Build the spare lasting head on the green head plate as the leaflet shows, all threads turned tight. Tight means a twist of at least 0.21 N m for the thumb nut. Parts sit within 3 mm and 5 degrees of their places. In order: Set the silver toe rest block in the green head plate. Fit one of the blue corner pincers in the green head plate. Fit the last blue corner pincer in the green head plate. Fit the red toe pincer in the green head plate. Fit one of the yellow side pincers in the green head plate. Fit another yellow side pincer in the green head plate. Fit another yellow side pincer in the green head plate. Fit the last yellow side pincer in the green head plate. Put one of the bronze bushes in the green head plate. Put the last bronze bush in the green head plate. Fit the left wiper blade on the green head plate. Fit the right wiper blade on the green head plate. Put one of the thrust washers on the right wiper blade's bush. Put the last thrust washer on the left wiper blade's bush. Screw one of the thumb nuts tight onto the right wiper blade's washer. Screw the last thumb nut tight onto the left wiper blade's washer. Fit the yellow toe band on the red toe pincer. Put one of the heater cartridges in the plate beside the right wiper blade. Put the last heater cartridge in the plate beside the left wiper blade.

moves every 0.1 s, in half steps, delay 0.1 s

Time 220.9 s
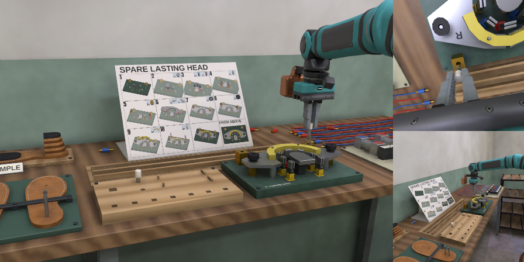C516 R584573520500600499407500464014

hold
hold
R501498498
R501502498
R501506498501500498500
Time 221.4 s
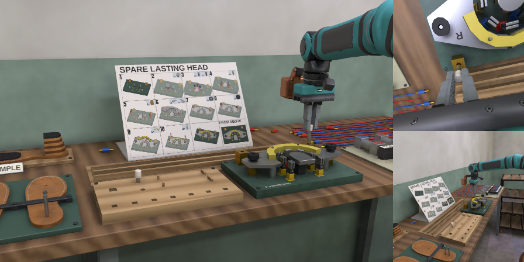C516 R584574520500600499407500464014

R501508498
R501510496
R501510496
R503510497
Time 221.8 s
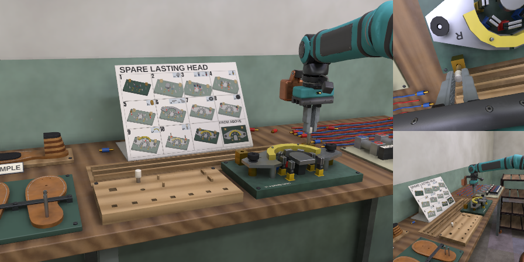C516 R584576520501600500407501464014

R503508499
R501510498
R501510498
R501510498
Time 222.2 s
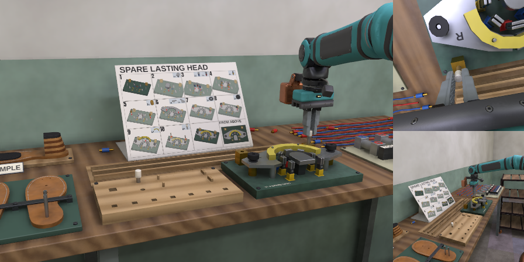C516 R584579520501600500407501464014

R501510498
R501510496
R501510496
R501510498
